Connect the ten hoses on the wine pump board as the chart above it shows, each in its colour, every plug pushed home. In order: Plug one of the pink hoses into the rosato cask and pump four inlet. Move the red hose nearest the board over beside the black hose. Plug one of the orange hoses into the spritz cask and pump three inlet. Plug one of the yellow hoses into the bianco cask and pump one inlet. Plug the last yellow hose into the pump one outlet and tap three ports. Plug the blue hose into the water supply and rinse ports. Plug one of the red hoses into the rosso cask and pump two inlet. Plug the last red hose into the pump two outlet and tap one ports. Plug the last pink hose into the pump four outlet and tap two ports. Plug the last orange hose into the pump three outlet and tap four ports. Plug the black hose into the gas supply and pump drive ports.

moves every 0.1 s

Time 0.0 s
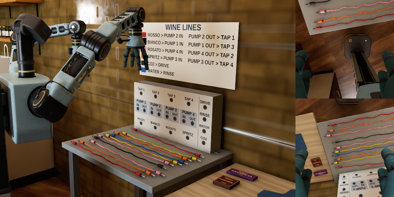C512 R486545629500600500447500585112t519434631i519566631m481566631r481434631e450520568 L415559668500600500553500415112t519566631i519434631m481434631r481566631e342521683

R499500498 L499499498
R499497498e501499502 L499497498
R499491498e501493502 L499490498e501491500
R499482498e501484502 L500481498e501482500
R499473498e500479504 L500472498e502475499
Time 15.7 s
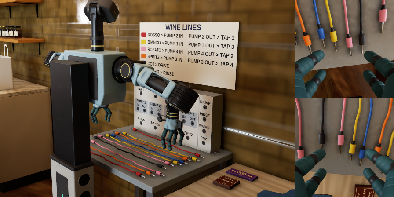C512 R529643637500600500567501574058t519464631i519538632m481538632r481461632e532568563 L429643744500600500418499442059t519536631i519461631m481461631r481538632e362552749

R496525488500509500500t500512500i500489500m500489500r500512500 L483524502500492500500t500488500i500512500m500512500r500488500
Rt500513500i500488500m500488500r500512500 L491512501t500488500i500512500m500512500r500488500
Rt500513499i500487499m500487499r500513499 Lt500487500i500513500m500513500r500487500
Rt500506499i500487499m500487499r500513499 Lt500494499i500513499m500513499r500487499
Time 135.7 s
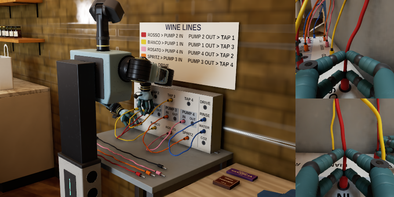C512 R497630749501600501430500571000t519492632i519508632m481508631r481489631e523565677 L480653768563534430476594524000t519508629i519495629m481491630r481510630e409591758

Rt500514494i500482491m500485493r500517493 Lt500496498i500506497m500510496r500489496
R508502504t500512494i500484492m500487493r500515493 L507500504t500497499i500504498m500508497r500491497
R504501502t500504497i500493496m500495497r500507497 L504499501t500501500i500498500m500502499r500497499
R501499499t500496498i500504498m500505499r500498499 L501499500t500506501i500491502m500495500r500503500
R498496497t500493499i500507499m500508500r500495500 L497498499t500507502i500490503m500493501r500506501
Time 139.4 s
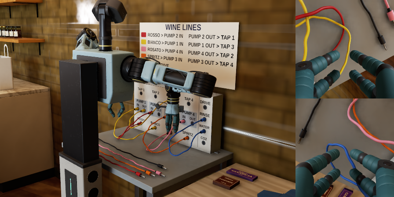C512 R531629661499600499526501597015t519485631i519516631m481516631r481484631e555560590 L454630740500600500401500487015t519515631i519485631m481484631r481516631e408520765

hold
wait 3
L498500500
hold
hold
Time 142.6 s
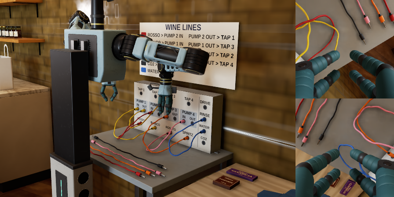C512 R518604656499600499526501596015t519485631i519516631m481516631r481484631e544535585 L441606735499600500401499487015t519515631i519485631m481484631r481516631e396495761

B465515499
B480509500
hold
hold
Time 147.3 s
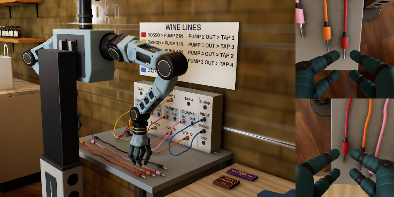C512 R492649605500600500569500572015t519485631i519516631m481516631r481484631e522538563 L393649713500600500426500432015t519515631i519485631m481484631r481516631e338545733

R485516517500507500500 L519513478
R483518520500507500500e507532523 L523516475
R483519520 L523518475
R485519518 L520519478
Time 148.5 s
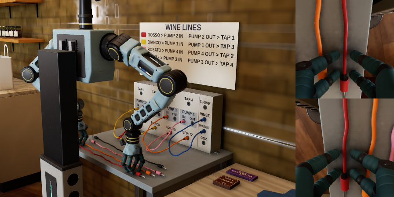C512 R483663614500600500574500567015t519485631i519516631m481516631r481485631e523556576 L404663701500600500426500432015t519515631i519485631m481484631r481515631e341566715

hold
R500500500t500505500m500496500r500505500 L500500500t500494500r500495500
Rt500505500i500495500m500496500r500505500 Lt500494500i500505500m500505500r500495500
Rt500505500i500495500m500496500r500505500 Lt500494500i500505500m500505500r500495500
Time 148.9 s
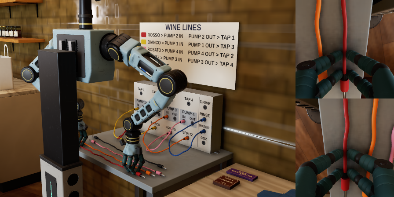C512 R483663614500600500574500567004t519491631i519511631m481511631r481490631e523556576 L404663701500600500426500432003t519509632i519490631m481489631r481510631e341566715

Rt500505500m500498500r500503500 Lt500494500i500505500m500500499r500499500
Rt500506500i500494500m500501500r500500499 Lt500493499i500506499m500500499
Rt500507499r500500499 Lt500492499i500507499r500500499
Rt500506499i500495499 Lt500494497i500507497m500506498r500493497
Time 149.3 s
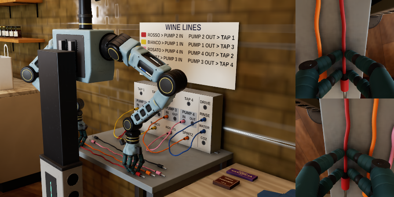C512 R483663614500600500574500567002t519493633i519510633m481513631r481490631e523555575 L404663701500600500426500432001t519507633i519489633m481489631r481510632e341566715

Rt500507496i500491496m500491497r500509497 Lt500490495i500514494m500512496r500487495
Rt500511494i500484492m500485494r500515494 Lt500486492i500520490m500518493r500481492
Rt500514493i500480490m500481492r500519492 Li500520490m500518492
Rt500515493 Lr500482491
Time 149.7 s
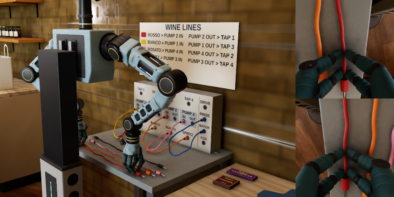C512 R483663614500600500574500567001t519492632i519509632m481511631r481492631e523555575 L404663701500600500426500432001t519507632i519490632m481490631r481509631e341566715

Rr500517492
hold
hold
R500494501 L500494501
R500485502 L501485501
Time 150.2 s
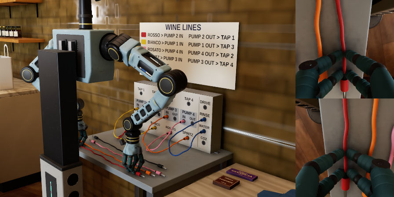C512 R483663614500600500574500567001t519493632i519509632m481511631r481492631e523555575 L404662701500600500426500432001t519507632i519490632m481490631r481509631e341566715

R499474506500497500500t500513494i500483492m500484493r500515493 L504474502500503500500t499487494i500517492m500515493r500484493
R498466512500494500500t500510496i500488495m500489496r500510496 L509466505500507500500t499490496i500512495m500510496r500489496
R496462523499488499500t500511495i500486494m500488495r500512495 L518463511500513500500t500489495i500514494m500512495r500487495
R494460535499483499500t500512495i500485493m500486494r500513494 L526462517500518500500t500488494i500516493m500514494r500486493
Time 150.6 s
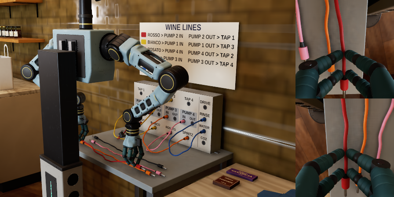C512 R483654616500600500572500570001t519492632i519510632m481511632r481492631e524551574 L405654702500600500424500435001t519507633i519490632m481490631r481509632e340563719

R493461542498478499500t500513494i500483492m500484493r500515493e512506525 L531462521500522500500t500487494i500518492m500516493r500484492
R493461545498476500500t500514493i500481491m500483492r500517492 L533463523500524500500t499486493i500519491m500517492r500483491
R493463546498476499500i500481490m500482491r500517491 L533463524500525500500i500518492m500516493r500484492
R494464546499476499500 L533464524500525500500t499491496i500512495m500510496r500490496
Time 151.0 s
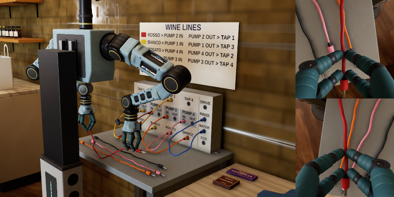C512 R481640631501600498551501586001t519493632i519509632m481511631r481492631e528553582 L417640710500600500409500459000t519507632i519490632m481490631r481508632e345564727

R495466547499476498500t500514493 L532464523500525500500
R496469548500475498500 L532464523500525500500
R497473549501475498500 L530465523501525500500
R499476550502476498500 L530466523501524500500
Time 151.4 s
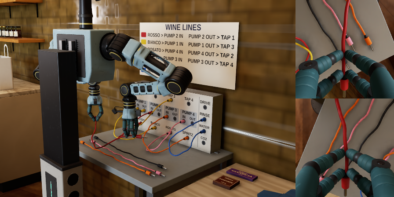C512 R480629647504600499525500597000t519493632i519509632m481511631r481492631e531557597 L427629718500600500401500487001t519507632i519490632m481490631r481509632e353567733

R501480551503476498500e507498548 L528467522501523500500
R502482552504476498500 L527468522501523500500
R504485552505476498500 L525468521501523500500
R505487552506476499500t500513494i500483492m500485493r500515493 L524469521501523500500
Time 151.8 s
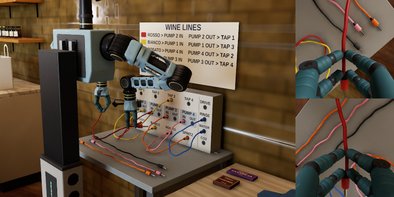C512 R480623665506600503497497600000t519493632i519509632m481511631r481492631e533556613 L437618726500600501401500513000t519507632i519490632m481490631r481509632e362569739

R506488553507476499500t500514493i500482491m500483492r500516492 L524469522501522500500
R506489553507476500500i500481490m500482491r500517491 L525469522501522500500e528494520
R507489553506477500500 L525469522501522499500e527486525
R508489553506477501500 L525469522501522499500e526479528
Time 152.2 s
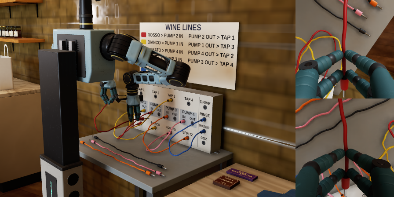C512 R482620683504599511470491595000t519493632i519509632m481511631r481492631e533553623 L445608733501600502408500538000t519507632i519490632m481490631r481509632e371567745

R508489554506476501500 L525469523501522499500e526478526
R509489555507476501500 L525469523501522499500e526476524
R511492556507476502500 L527472525501522499500e526475522
R515497558506478503500 L529476527501521499500e527478518
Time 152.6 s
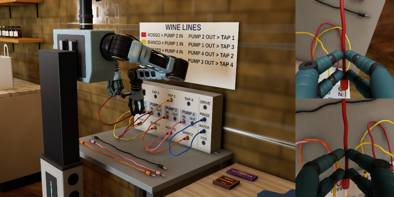C512 R485617702499598518446484583000t519493632i519509632m481511631r481492631e532550632 L453598742502600503420500560000t519507632i519490632m481490631r481509632e379559754

R520506556504482504500 L532487529501517499500e529487511
R525516552502487504500m500482492 L533498530500513499500
R529525545500492504500 L532511529
R529531537499497503500 L530519527
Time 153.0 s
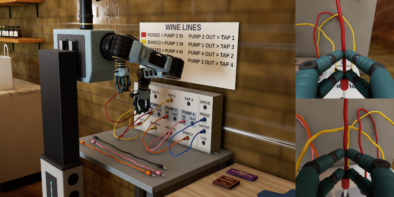C512 R492621720491598519433480571000t519493632i519509632m481511631r481492631e528550641 L464596752502600502432500573000t519507632i519490632m481490631r481509632e388556757

R525529528i500481491 L525522522
R519523520 L519520516t500490496i500513495m500511496r500488495
R511514511501500500500 L511513509t500489495i500515494m500512495r500487494
Li500516493m500514494r500486493
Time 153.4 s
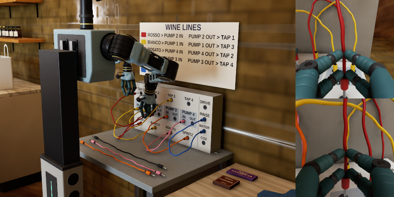C512 R499629729489598517433480571000t519493632i519509632m481510631r481492631e522553647 L472602759502600502432500574000t519506632i519490632m481490631r481509632e394558756

R502503499 L501502499t499491496i500512495m500510496r500490495
Rt500511495i500486493m500487494r500513494 L500500498501500500500
Rt500508497i500490496m500491497r500508497 L500500498t500492496i500511495m500509496r500490496
hold
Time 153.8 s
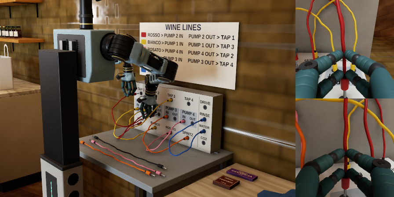C512 R500630729489598518432479571001t519493632i519510632m481511631r481492631e522553647 L472603759503600503432500574000t519506632i519490632m481491631r481509632e394558756

hold
Rr500509496
L499499497
R499499497
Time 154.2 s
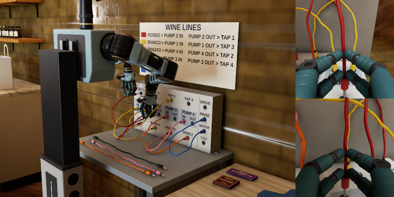C512 R500630729489598518432479571001t519493632i519510632m481510632r481492632e522553647 L472603759503600503432500574000t519506632i519490632m481490631r481509632e394558756

hold
R500499498
hold
hold
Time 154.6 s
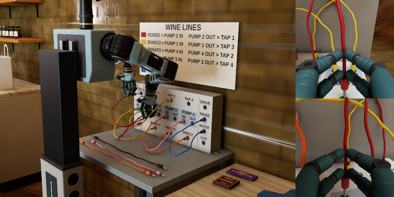C512 R500630729489598518433479571001t519493632i519510632m481510632r481492632e522553647 L472603759503600503432500573000t519506632i519490632m481490631r481509632e394558756

hold
hold
R503498501500501500500 L504498501
R506497503 L508498504500501500500
R508498505500501501500 L510499506
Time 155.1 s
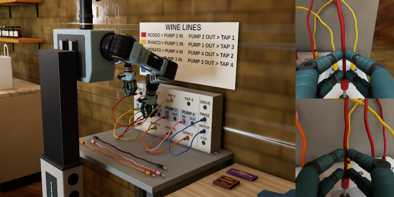C512 R501629730489598518433479571001t519493632i519510632m481510632r481492632e522553647 L473603760503600503432500574000t519506632i519490632m481490631r481509632e396558756

R508500506 L509501506
R508501506 L508501506
R507500506 L507499506
R505499503 L505499504
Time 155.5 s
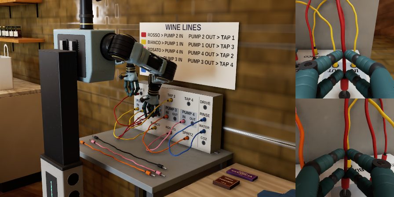C512 R504630732488598518433479572001t519493632i519510632m481510632r481492632e520553649 L476603762502600502433500574000t519506632i519490632m481490631r481509632e398558756

hold
R501499499
hold
hold
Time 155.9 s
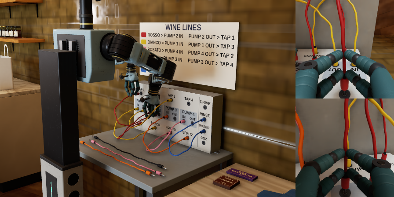C512 R504629732488598518433479572001t519493632i519510632m481510632r481492632e520553649 L476603762503600503433500574000t519506632i519490632m481490631r481509632e399558756

R505501503 L505500503
R509501507 L510501507
R513502511 L514502511t499491496i500512495
R516502514t500509496i500487495m500490496r500511496 L516502514
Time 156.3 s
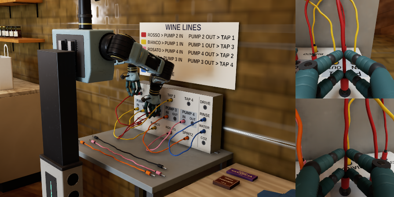C512 R506630734488598518433479571001t519493632i519510632m481510632r481492632e518553651 L478604764502600502433500574000t519506632i519490632m481490631r481509632e402558755

R516503514t500510495i500486494m500488495r500512494 L516502514r500489495
R517502514t500511495i500484493m500486494r500514494 L517501515i500513495m500511496r500488495
R517503514t500512494i500483492m500485493r500516492 Li500512495m500510496r500489495
Rt500513493i500481491m500484492r500517491
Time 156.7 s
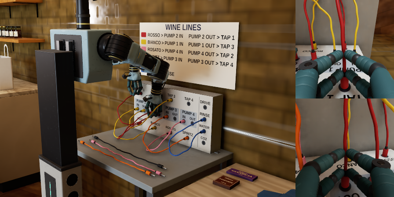C512 R508630736488598517433479571000t519493632i519510632m481510631r481492632e514553655 L481603766502600502433500574000t519506632i519490632m481491631r481509632e406557755

Rt500514493i500480490m500483491r500518491 L510503508
Li500513495
Li500512495m500509496
Rm500483492
hold
R507502505t500512494i500483492m500485493r500516492 L507502505t500493497i500510496m500508497r500491496
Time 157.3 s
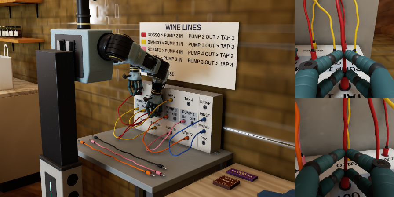C512 R508630736488598518433479571000t519493632i519509632m481510631r481492631e514553655 L481603766502600503433500574000t519506632i519490632m481491631r481509632e406557755

R504501502t500504496i500492495m500493496r500507496 L504501502t500499498i500504497m500502498r500497498
R501499499t500495498i500502498m500502499r500497499 L501500500t500507499i500497499m500496500r500504499
R498497497t500492499i500506499m500505500r500493500e511495493 L498497497t499509499i500495499m500494500r500506499
R494489491499500500500t499492500i500507500m500506500r500493500 L493489492i500493500m500493500r500506499
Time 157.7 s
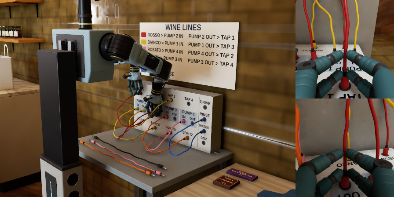C512 R509630737488598518434479572005t519489630i519510630m481512631r481489631e517553654 L481603767503600503433500574006t519511631i519489631m481488631r481512631e405557755

R488477482t499495501m500506501r500493500 L486478486m500494500r500505500
R480465471498501500500m500503500r500497500 L476470477499499501500i500498500m500497500
R474459461497502500500i500501500m500501500 L469468471499498502500m500500501r500500501e479488509
R474461453495507500500m500499500r500501500 L465478468498494503500m500501500e476488508
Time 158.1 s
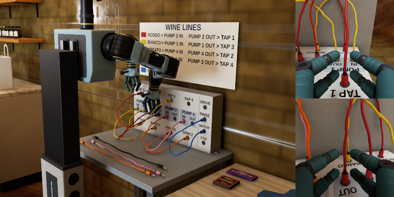C512 R504621730489598517434480573016t518484631i519516631m481517631r481483631e524549647 L476596761502600502432500573015t518516631i519485631m481483631r481517631e399556757

R480469444495513500500 L465492469498488502500r500499500e473493505
R488479439495518500500 L466507472497483502500
R495487436496522500500 L468518474498479501500
R499492435496524500500 L470523476498478501500
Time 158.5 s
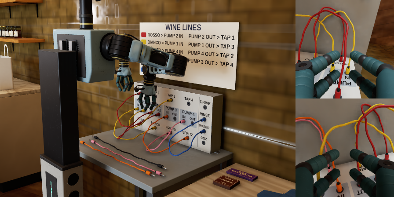C512 R499613714492599514445484582016t518484631i519516631m481516631r481484631e533545634 L466595753501600501423500564015t518516631i519485631m481484631r481515631e389555758

R500494435496525499500 L471525477499477501500
R501497436496525499500 L471526478499477501500
R502500436496524500500e509494452 L471527478499477501500
R504505436496524500500e506496449 L472529479499477500500
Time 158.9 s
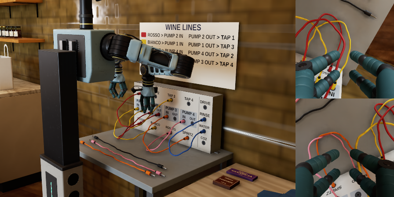C512 R499611693497599513470487594016t518484631i519516631m481516631r481484631e537545617 L456603746500600500409500542015t518516631i519485631m481484631r481515631e379557755

R505510435496525500500e502497447 L472530479500477500500
R507517435496525500500e497500445 L472532480500477500500
R509524434496525500500e493499443 L472532480500477501500
R510530435496523500500e490497444 L472533480499477500500
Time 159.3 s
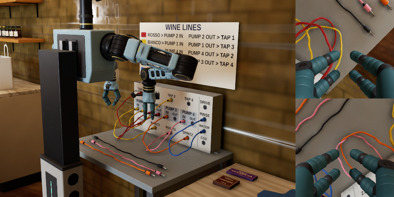C512 R502616670500600510501490600016t518484631i519516631m481516631r481484631e537544599 L446615739500600500401500513015t518516631i519485631m481484631r481515631e371557752

R511534437496522501500 L473533481500478500500
R511536439497522501500 L474534482500478500500
R512537439497522501500 L474534482500478500500
R513536439497522500500 L474533482500478500500
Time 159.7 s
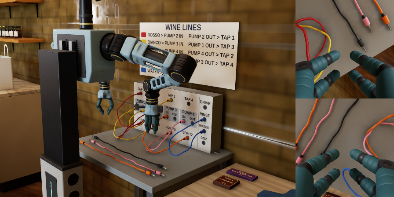C512 R506628650501600506526494596016t518484631i519516631m481516631r481484631e533542582 L438626733500600500401500487015t518516631i519485631m481484631r481515631e364558749

R513536439497521500500 L473532483500479500500
R512533440498522500500 L474532483500479500500
R511531440498522501500 L473531483500479500500
R511527440498522501500 L473531484500479500500
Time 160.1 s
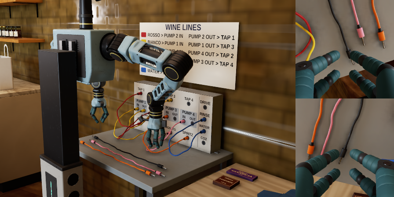C512 R510639630501600503549496587016t518484631i519516631m481516631r481484631e527538570 L429637727500600500407500464015t518516631i519485631m481484631r481515631e359558746

R510524440498522501500 L473530484500479500500
R509521443498521501500 L475528486500480500500
R508518449498519501500 L478524486500482500500
R505513461498514501500 L483518490500486500500
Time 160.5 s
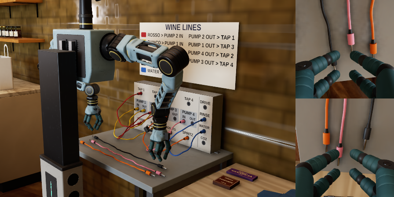C512 R514647611500600501569499573016t518484631i519516631m481516631r481484631e522533563 L421646722500600500418500443015t518516631i519485631m481484631r481515631e355559742

R503507477 L489510494
L495504498
hold
hold
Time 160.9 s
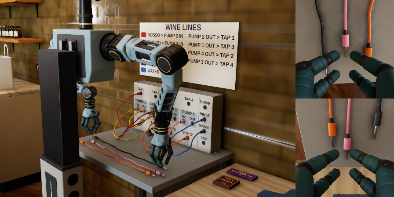C512 R515649605500600500574500568016t518484631i519516631m481516631r481484631e521532561 L419649721500600500422500437015t518516631i519485631m481484631r481515631e354559741

R499500500
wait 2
R499500500
R498500501 L499500500
hold
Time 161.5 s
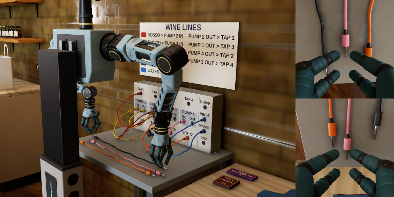C512 R515649605500600500573500568016t518484631i519516631m481516631r481484631e521532562 L419649721500600500422500437015t518516631i519485631m481484631r481515631e354559741

hold
hold
hold
R496504506500501500500 L504503494
R492508512500502500500 L509507487500499500500
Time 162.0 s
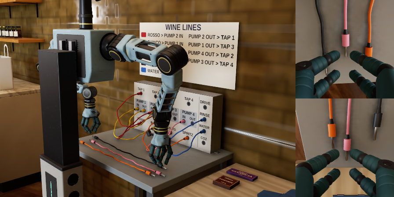C512 R514649606500600500574500568016t518484631i519516631m481516631r481484631e521532562 L419649720500600500422500437015t518516631i519485631m481484631r481515631e354560741

R488512518500503500500 L515511480
R487514520500503500500 L518512476500498499500
R486515520 L518513475
R486516518501502499500 L516514477
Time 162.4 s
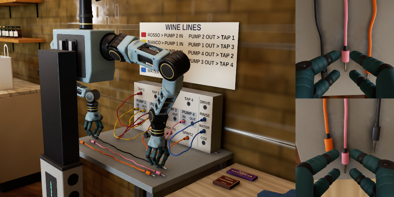C512 R511654612500600500576501565016t518484631i519516631m481516631r481484631e524539567 L424653714500600500423500436015t518516631i519485631m481484631r481515631e358568737

R487516515e507520518 L514516480
R489515513 L512517483
R493515509500500500500 L508517488
R494515505 L505516494
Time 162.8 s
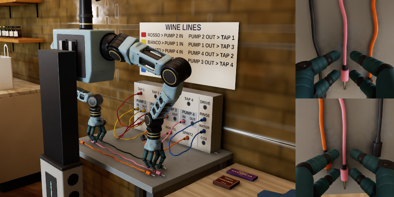C512 R507658616500600500576500564016t518484631i519516631m481516631r481484631e526545572 L428658708500600500423500436015t518516631i519485631m481484631r481515631e362575732

R497513502 L502514497
R498510501 L500511499
hold
L498503500
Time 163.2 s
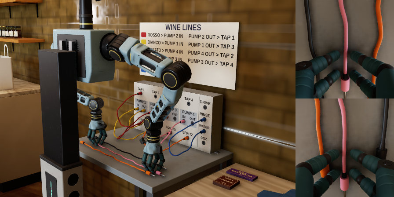C512 R506663617500600500576500565016t518484631i519516631m481516631r481484631e527548575 L429663707500600500423500436015t518516631i519485631m481484631r481515631e364576730

hold
Rt500505500i500496500m500495500r500505500 Lt500495500i500504500m500505500r500495500
hold
Rt500505500i500496500m500495500 Lt500495500i500504500
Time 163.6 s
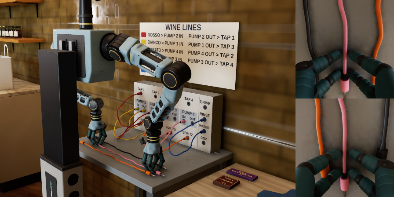C512 R506663617500600500576500565012t518486631i519514631m481514631r481486631e527548574 L429663707500600500423500436011t518513631i519486631m481486631r481514631e363576730

Rt500506500i500496500m500495500r500505500 Lt500495500i500504500m500505500r500495500
Rt500505500i500496500m500495500r500505500 Lt500495500i500504500m500505500r500495500
Rt500506500i500496500m500499500r500501500 Lt500495500i500504500m500500501r500499500
Rt500506499i500495500r500500499 Lt500494500i500505500m500499500r500500499
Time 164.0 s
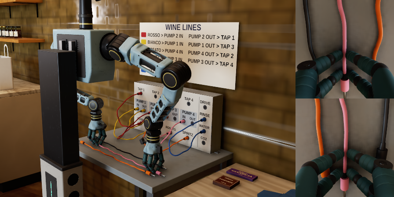C512 R506663617500600500576500565003t518492632i519511631m481510632r481489632e527548574 L429663707500600500423500436003t518508632i519489632m481489632r481511632e363576730

Rt500507499i500494500m500500499 Lt500493499i500506499r500500499
Rt501507499 Lt500493499i500507499m500500499
R500501500t501505498i500494498m500494498r500505499 Lt500494497i500507497m500508497r500494498
Rt500510495i500487494m500487495r500512496 Lt500490495i500514494m500514495r500488496
